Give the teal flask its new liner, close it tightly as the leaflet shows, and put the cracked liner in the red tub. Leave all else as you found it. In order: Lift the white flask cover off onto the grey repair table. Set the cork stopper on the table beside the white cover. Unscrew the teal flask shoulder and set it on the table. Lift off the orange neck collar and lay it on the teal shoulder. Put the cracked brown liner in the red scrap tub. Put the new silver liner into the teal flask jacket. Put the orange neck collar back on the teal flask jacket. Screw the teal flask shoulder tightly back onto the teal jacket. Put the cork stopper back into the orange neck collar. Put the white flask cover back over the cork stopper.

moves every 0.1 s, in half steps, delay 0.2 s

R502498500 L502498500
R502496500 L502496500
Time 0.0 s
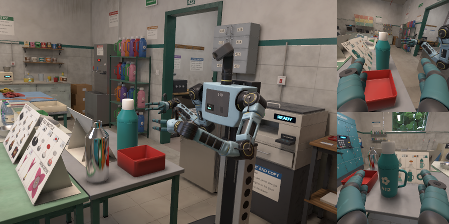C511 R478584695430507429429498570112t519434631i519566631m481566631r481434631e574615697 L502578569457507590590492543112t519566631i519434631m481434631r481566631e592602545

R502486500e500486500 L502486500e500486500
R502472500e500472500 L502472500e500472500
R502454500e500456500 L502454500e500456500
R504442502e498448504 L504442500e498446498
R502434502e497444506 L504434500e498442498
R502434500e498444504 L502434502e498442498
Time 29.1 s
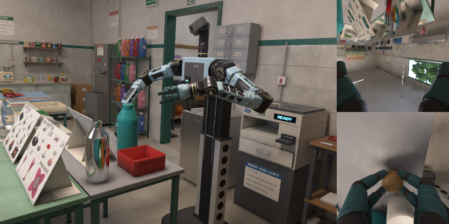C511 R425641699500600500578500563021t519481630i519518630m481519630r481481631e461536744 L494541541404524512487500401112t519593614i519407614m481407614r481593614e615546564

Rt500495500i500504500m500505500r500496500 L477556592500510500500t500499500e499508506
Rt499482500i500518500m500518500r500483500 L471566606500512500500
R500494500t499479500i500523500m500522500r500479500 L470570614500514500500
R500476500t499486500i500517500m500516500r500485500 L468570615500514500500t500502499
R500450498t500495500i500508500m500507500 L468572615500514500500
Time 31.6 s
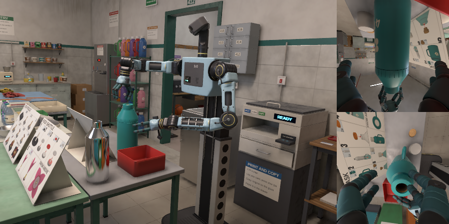C511 R433560653490599494581511558064t519460631i519540631m481540631r481460631e452512731 L465600635415524547451500413112t519587618i519414619m481414619r481586619e586577591

R527498491
R517500496502500496500
R508500499
R504500500500500498500
hold
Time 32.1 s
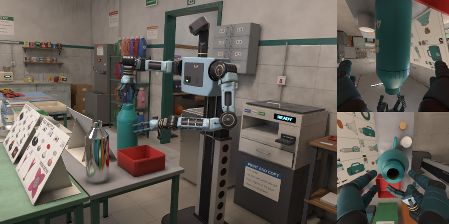C511 R441559649499600500581501558064t519460631i519540631m481540631r481460631e451511725 L465601635416524548451500413112t519587618i519414619m481414619r481586619e585577590

R502498500
L502498500
hold
hold
hold
L504498500
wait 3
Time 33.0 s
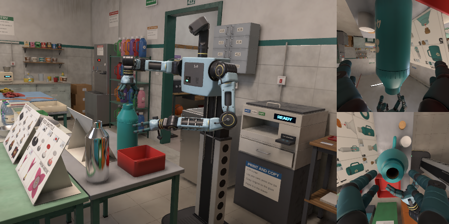C511 R442559649500600500581500558064t519460631i519540631m481540631r481460631e451511725 L465601635416524548451500413112t519587618i519414619m481414619r481586619e585577590

R504514500t500504500i500496500m500496500r500504500 L483504512t500498501
R502532500i500494500m500494500r500506500 L461510524t500495503i500508505m500508505r500492505
R502550500i500497500m500496500r500503500 L440514536t500497502i500503502m500503502r500497502
R500558502t500503500i500495500m500495500r500505500 L431518541t500493504i500511506m500511506r500489506
R502558502t500501500i500500499m500501500r500499500 L431518543t500501500i500499499m500499499r500501499e424504539
R504550502i500501500m500501500r500499500 L434518540t500494503i500508504m500508504r500492504e426500539
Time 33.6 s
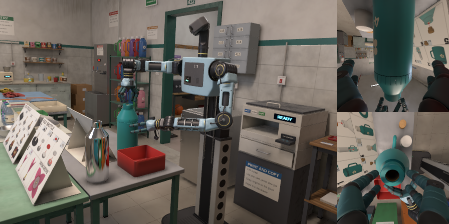C511 R442565649500600500581500558056t519464631i519536631m481536631r481464631e451513725 L459602639416524548450500413112t519583621i519418621m481418621r481582621e580578593

R504532500i500501500r500499500 L442516536t500502498i500496497m500496497r500504497
L449514531
L466510521
Lt500502499
hold
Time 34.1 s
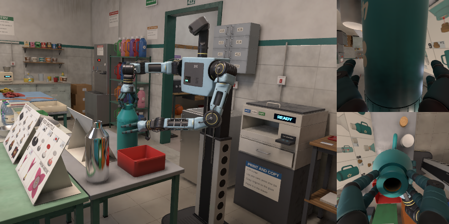C511 R441573649500600500581500558055t519465631i519536631m481536631r481464631e451516725 L446606647416523548450500413112t519582621i519419621m481419621r481581621e566578599

hold
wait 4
R504498498
hold
hold
hold
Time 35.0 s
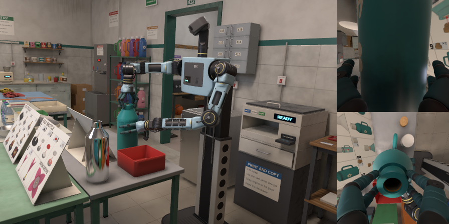C511 R441573649500600500581500558055t519465631i519536631m481536631r481464631e451516725 L444607647416524548451500413112t519583620i519418621m481418621r481582621e563577600

Rt500505500i500495500m500495500r500505500 Lt500494504i500507505m500507505r500493505
Lt500488508i500513508m500513508r500487508
Rt500505500i500495500m500495500r500505500 Lt500488508i500512508m500512508r500488508
Ri500494499m500494499r500506499 Lt500487507i500512507m500512507r500488507
Rt500513497i500479495m500479495r500521495 Lt500499500i500501500m500503501r500497501
Rt500523494i500466489m500466489r500534489 Lt500491502i500515504m500518506r500482506
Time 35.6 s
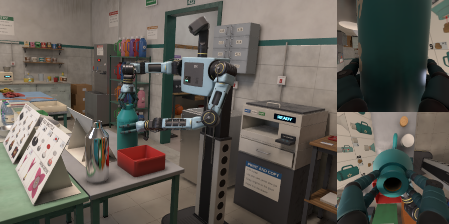C511 R441573649500600500581500558051t519467631i519534631m481534631r481466631e451516725 L444607647416524548451500413112t519572628i519428628m481425626r481575626e563577600

Rt500526492i500462486m500463486r500538486 Lt500481505i500531506m500534508r500466508
Lt500474506i500540506m500543508r500457508
R504498498500498500500 Li500539506r500459508
R504498498500484500500t499524493m500464486 Lt500477506i500537506m500539508r500461508
R504498500500464500500 Lt500479506i500534507m500536508r500464508
R504498500500436500500 Lt500480506i500532507m500534508r500466508
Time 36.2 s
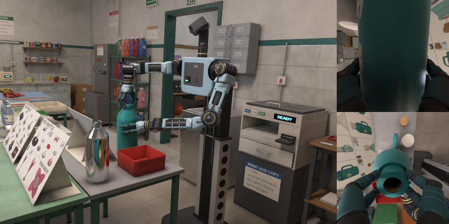C511 R441573649500600500581500559046t519469630i519532631m481531631r481468631e451516725 L444607647416524548450500413112t519569628i519431628m481429627r481572627e563577600

R504498500500414500500 Lt500481506i500530507m500532508r500468508
R504498498500392502500 Lt500482506r500469508
R504498498500376502500 Lm500531508
R504498500500368500500
R504498500500364500500 Lt500477506i500536506m500538508r500462508
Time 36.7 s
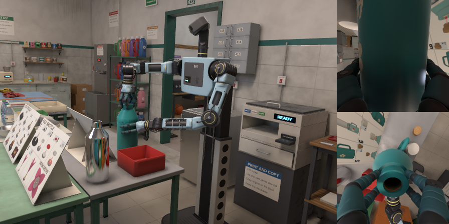C511 R442573649500600500542500591046t520469630i519532631m481531631r481468631e451516725 L444607647415524548451500413112t519570628i519431629m481428627r481572627e563578600

R504498500500364500500e500496500 Lt500476506i500538506m500540508r500460508
R504498498500364500500
R504498500500364500500 Lt500476506
R504498500500364500500 Lt500477506i500536506m500538508r500462508
R504498500498364500500 Lt500478506i500535507m500537508r500463508
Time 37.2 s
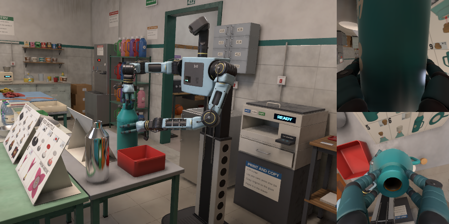C511 R441573649500600500451500587046t519469630i519532631m481531631r481468631e451516725 L444607647416524548451500413112t519569628i519431629m481428627r481572627e563577600

R504498500500364500500 Lt500479506i500534507m500536508r500464508
R504498500500364500500
R504498498500364500500e498492498 Li500533507m500535508r500466508
R504498498500364500500
R504498500500366500500
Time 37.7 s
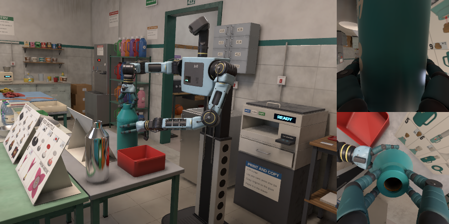C511 R441572649500600500400500510046t519469630i519532631m481531631r481468631e451516725 L444607647416524548451500413112t519569628i519431629m481428627r481572627e563577600

R504498500500376498500 Lt500478506i500536506m500538508r500463508
R504498500500392498500 Lt500476506i500538506m500540508r500461508
R504498498500426500500
R504498498500460500500 Lt500477506i500536507m500538508r500463508
Lt500478506i500535507m500536508r500464508
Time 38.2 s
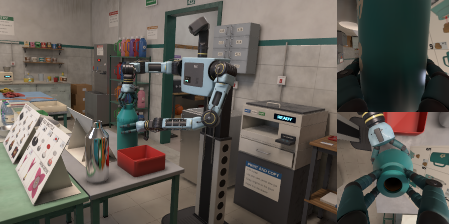C511 R442572649500600500428500430046t519469630i519532631m481531631r481468631e451515725 L444607647416524548451500413112t519569628i519431629m481428627r481572627e563578600

Lt500479506i500534507r500465508
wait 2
R504500500t499512497i501480495m501481495r501520495 Lt500477506i500536506m500538508r500463508
Rt500499500i500499500m500499500r500499500 Lt500476506i500538506m500540508r500461508
Rt500498500i500502500m500502500r500498500
Rt500496500i500504500m500504500r500496500 Lt500477506i500536506m500538508r500463508
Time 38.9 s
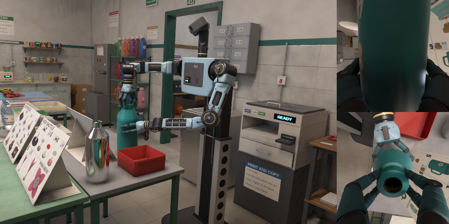C511 R442572649500600500437500422047t519469630i519532631m481532631r481468631e451515725 L444607647416524548451500413112t519569628i519431629m481428627r481572627e563578600

Rt500492500i500508500m500508500r500492500 Lt500478506i500535506m500536508r500464508
R502498498t500491500i500509500m500508500r500491500
Rt499494500i500506500m500507500r500495500 Lt500479506i500533507m500535508r500465508
Ri500502500m500502500
R502498500
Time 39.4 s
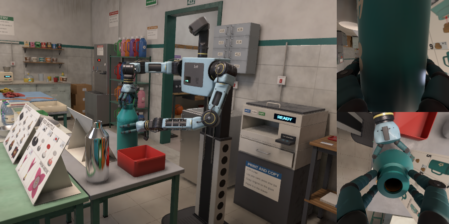C511 R442572649500600500437500423065t519460631i519541631m481540631r481459631e451515725 L444607647416524548451500413112t519569628i519431629m481428627r481572627e563578600

Lt500477506i500536506m500538508r500463508
R502500500500508500500t500500501 Lt500476506i500538506m500540508r500461508
R502500498500524500500
R502500498500546500500 Lt500477506i500536506m500538508r500462508
R502498498500568500500 Li500535506m500537508r500464508
R502498498500592500500
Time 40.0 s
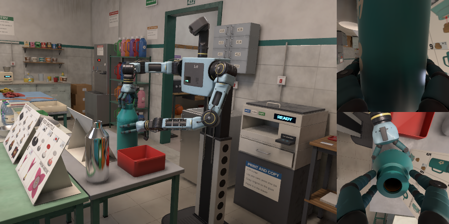C511 R442572649500600500431500427067t518458631i519542631m481542631r481459631e451515724 L444607647416524548451500413112t519569628i519431629m481428627r481572627e563578600

R502498500500616500500 Lt500479506i500533507m500535508r500465508
R502498500500632500500e500496500
R502500500500640500500
R502500500500644502500 Lt500477506i500535506m500538508r500464508
R502498500500644502500 Lt500476506i500538506m500540508r500461508
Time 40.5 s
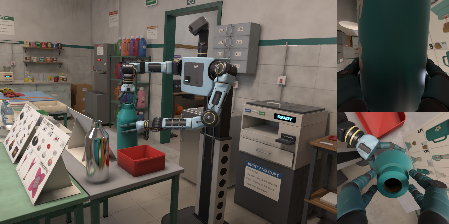C511 R441572648501600500400501491067t518459631i519542631m481541631r481459631e451516724 L444607647416524548451500413112t519569628i519431629m481428627r481572627e563578600

R504498500500646500500
R504498500500644500500
R504500500500644500500 Lt500477506i500535506m500537508r500463508
R502500500500644500500 Lt500478506m500536508r500465508
R502500500500646500500e500498500 Li500534507
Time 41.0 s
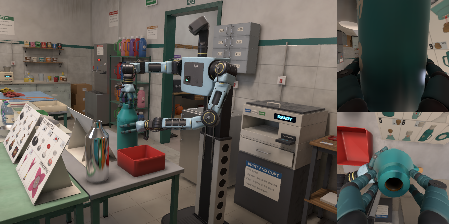C511 R442572648500600500440500580067t518459631i519542631m481541631r481459631e451516724 L444607647416524548451500413112t519569628i519431629m481428627r481572627e563577600

R502498500500646500500
R502498500502644500500 Lt500479506i500533507m500535508r500466508
R502498500502644500500
R502500500502644500500 Lt500476506i500537506m500539508r500462508
R502498500500644500500
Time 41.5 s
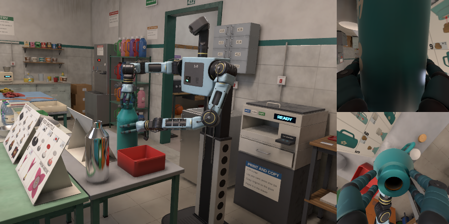C511 R442572648500600500537500593067t518459631i519542631m481541631r481459631e451516724 L444607647416524548451500413112t519569628i519431629m481428627r481572627e563577600

R504498500500644500500e500500500 Lt500475506i500538506m500540508r500461508
R504498500500644500500
R504500500500646500500 Lt500477506i500535506m500538508r500464508
R502500500500646500500 Lt500478506m500536508r500465508
R502500500500638500500 Li500533507m500535508r500466508
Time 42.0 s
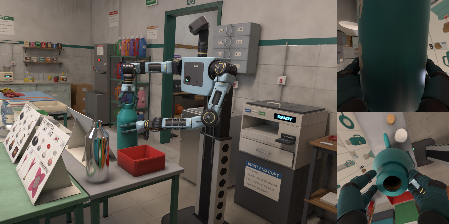C511 R442572648500600500598500518067t518459631i519542631m481541631r481459631e451516724 L444607647416524548451500413112t519569628i519431629m481428627r481572627e563577600

R502500500500622500500
R502498498500594500500
R502498498500556500500e498494496 Lt500477506i500535506m500538508r500464508
Lt500476506i500538506m500540508r500462508
Lt500475506
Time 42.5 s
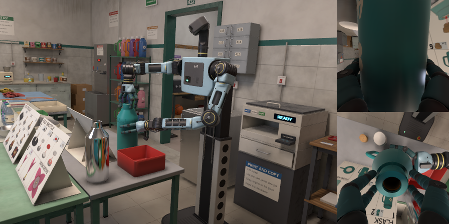C511 R442572648500600500578500437067t518459631i519542631m481541631r481459631e451517724 L444607647416524548451500413112t519569628i519431629m481428627r481572627e563577600

Lt500476506i500537506m500539508
Lt500477506i500535506m500537508r500464508
Rt500504500i500495500m500495500r500505500 Lt500478506i500534507m500536508r500466508
R502500500 Li500533507m500535508
Rt500504500i500495500m500495500r500505500
Rt500505500i500495500m500495500r500505500 Lt500477506i500535506m500538508r500464508
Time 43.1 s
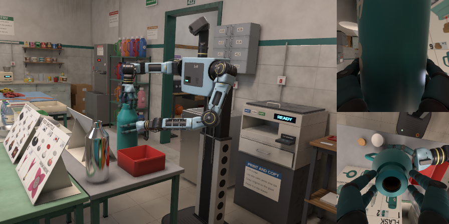C511 R442572648500600500574500432065t518459631i519541631m481541631r481459631e451516724 L444607647416524548451500413112t519569628i519431629m481428627r481572627e563578600

Ri500495500m500495500r500505500 Lt500476506i500537506m500540508r500462508
R504498500t500500499i500495500m500495500r500505500 Lt500475506i500538506
Ri500495500m500495500r500501500 Lt500476506i500537506m500539508
Rt500499500i500499500m500495500 Lt500477506i500535506m500537508r500464508
Rm500495500 Lt500478506i500534507m500536508r500465508
